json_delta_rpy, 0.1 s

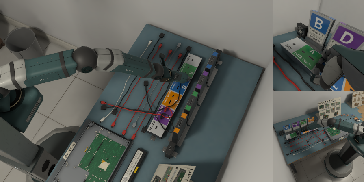R 541 -574 32, 38 12 -92, 13 -99 -7, 8, tips 19 31 105, 18 64 108, 6 45 63. Base. Camera -211 -755 1431, 39 23 -89, 38 -92 -7

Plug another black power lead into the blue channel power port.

{"arm": {"grip": 0.00}}
